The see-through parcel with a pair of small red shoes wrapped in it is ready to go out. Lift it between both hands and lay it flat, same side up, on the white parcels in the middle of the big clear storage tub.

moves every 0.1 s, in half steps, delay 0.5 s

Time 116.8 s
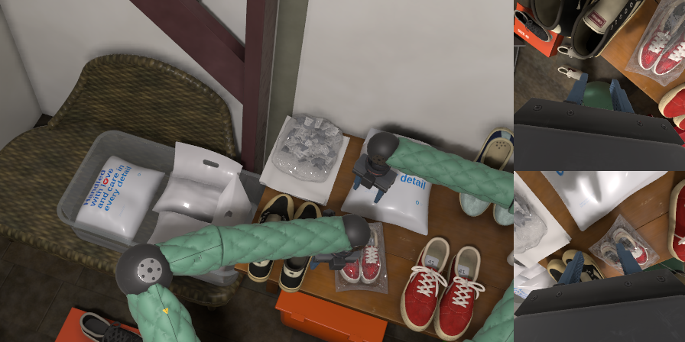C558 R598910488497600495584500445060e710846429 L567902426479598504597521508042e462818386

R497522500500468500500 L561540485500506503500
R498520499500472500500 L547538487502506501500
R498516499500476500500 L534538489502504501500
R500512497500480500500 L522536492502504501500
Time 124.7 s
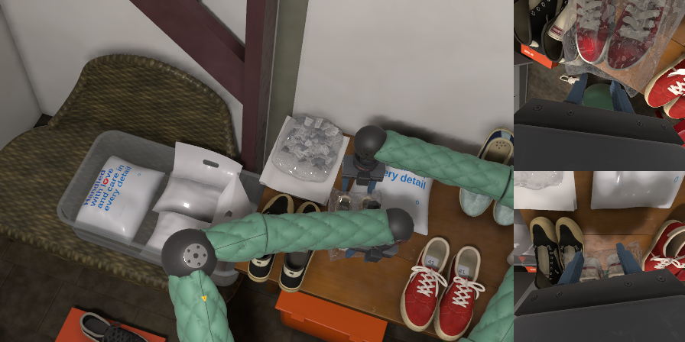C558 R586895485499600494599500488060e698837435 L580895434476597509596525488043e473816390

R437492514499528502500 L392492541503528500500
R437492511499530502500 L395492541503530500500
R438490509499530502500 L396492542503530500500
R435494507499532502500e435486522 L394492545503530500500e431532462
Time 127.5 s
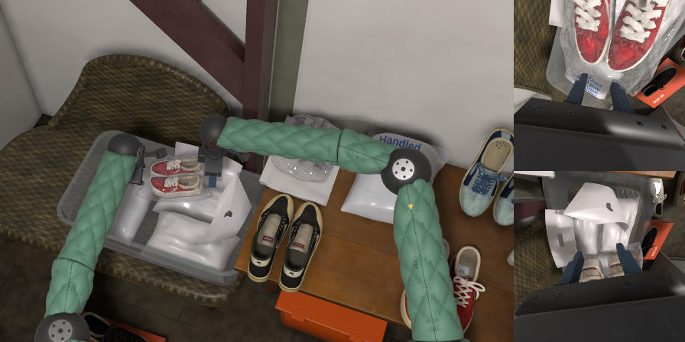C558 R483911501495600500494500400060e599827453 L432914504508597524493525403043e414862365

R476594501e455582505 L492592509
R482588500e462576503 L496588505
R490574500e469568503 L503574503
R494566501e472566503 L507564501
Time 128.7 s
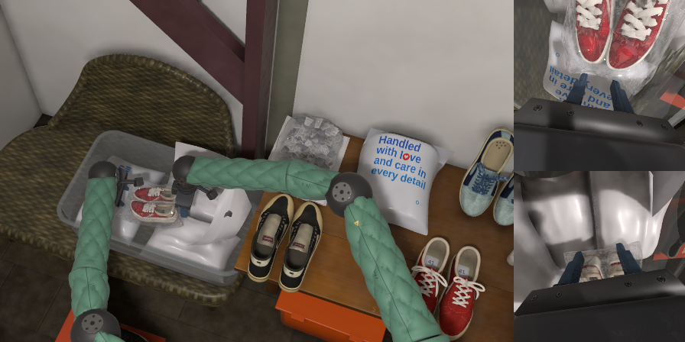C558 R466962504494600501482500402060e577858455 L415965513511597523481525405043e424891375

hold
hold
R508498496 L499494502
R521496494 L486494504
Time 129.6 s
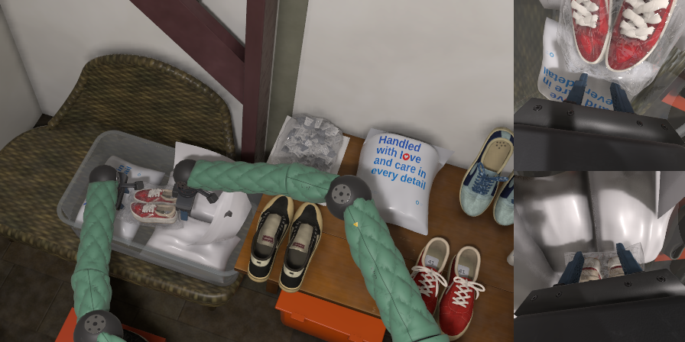C558 R468965503494600501481500402060e580859456 L414968514511596524481526405043e425892377

R510424490500500500525e505470497 L491424492500500500534
R511404483e512458494 L486402489
R515398479500500500540e519458495 L481396482500500500540
R517396473500500500536e522456495 L478396480500500500540
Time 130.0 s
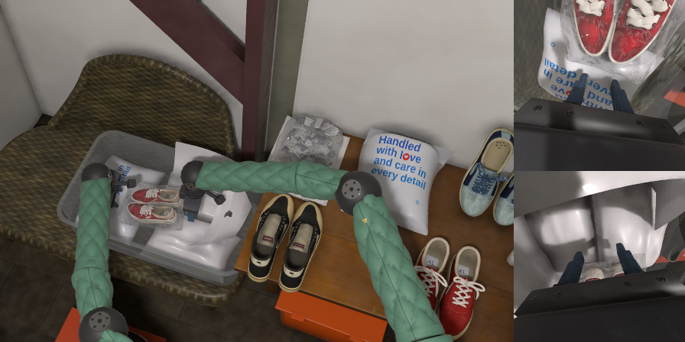C558 R472962502493600501481500402060e586855458 L409965515512596524482526405042e427891378

R518402468e521458494 L475400477500500500527
R517416470e515466494 L479416475
R513440474e508482496 L482438478
R507466485 L492466488
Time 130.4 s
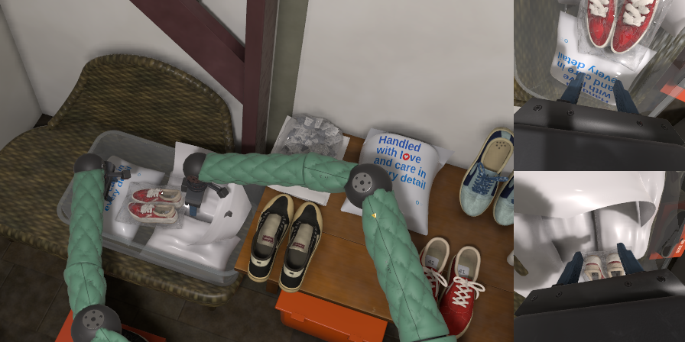C558 R475945500493600502481500402084e591842456 L406949513512596524482526405075e422880375

hold
L501498498
L501496498
hold
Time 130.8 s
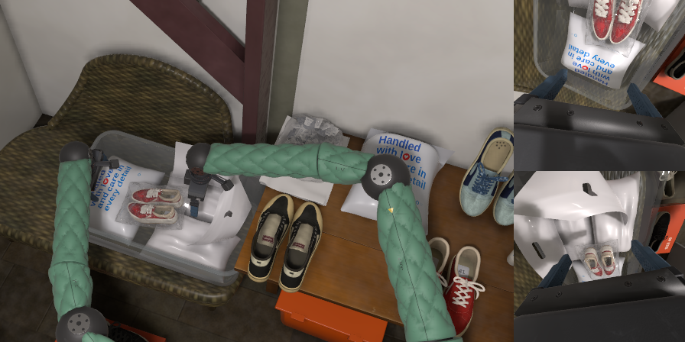C558 R478926494493600502481501402110e598831454 L401930508512596524482526405110e417872370

hold
R503496500 L504494498
R504496501 L505494497
hold
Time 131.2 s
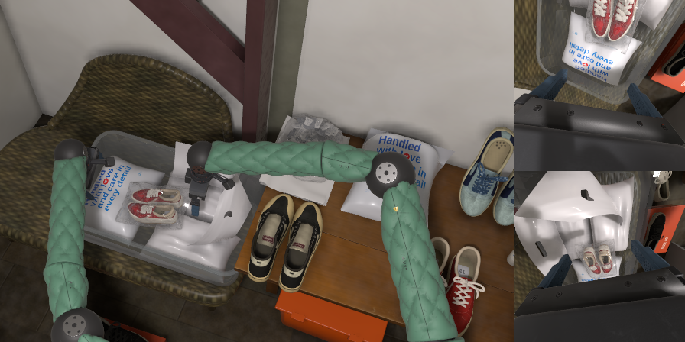C558 R478924492493600501481500402110e598830454 L400928508512596524482526405110e417871369

hold
hold
L503496500
hold
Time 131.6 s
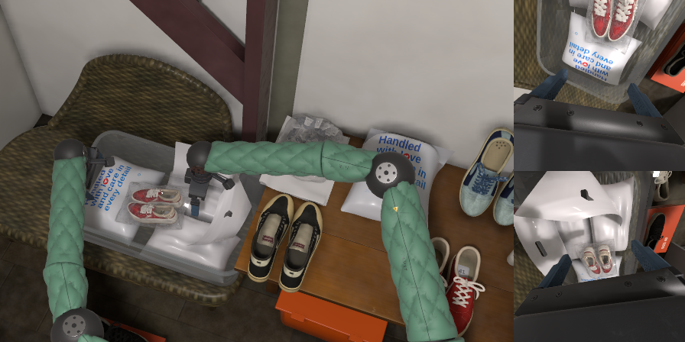C558 R478924492493600501481500402110e598830454 L400927508512596524482526405110e416871369

hold
hold
hold
hold
hold
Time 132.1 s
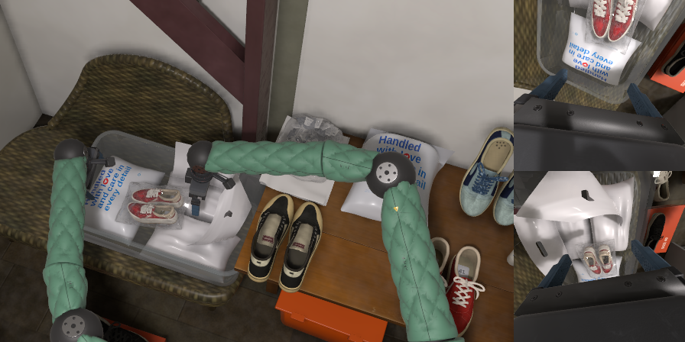C558 R479924493493600502481500402110e598830454 L401927508512596524482526405110e416871369

hold
hold
hold
hold
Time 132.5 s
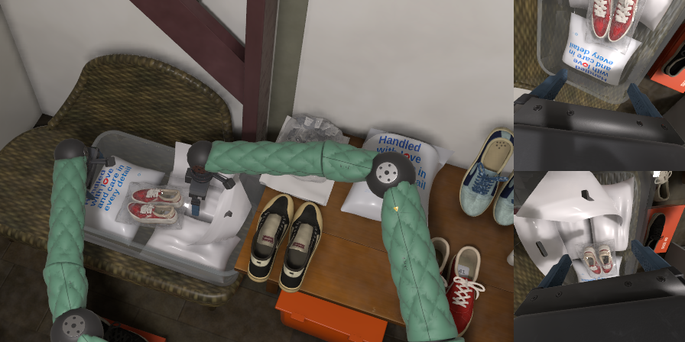C558 R479924493493600502481500402110e598830454 L400927508512596524482526405110e416871369

hold
hold
hold
hold
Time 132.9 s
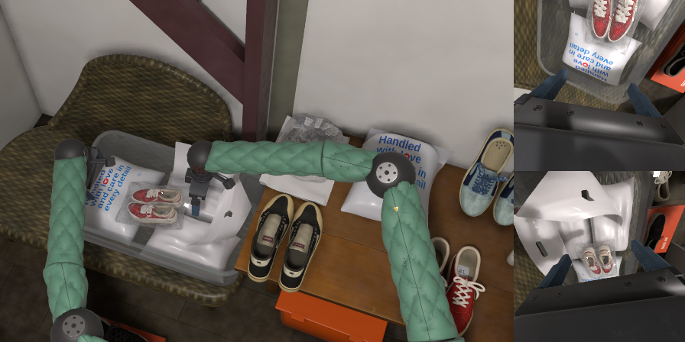C558 R479924493493600502481500402110e598830454 L400927508512596524482526405110e416871369

done
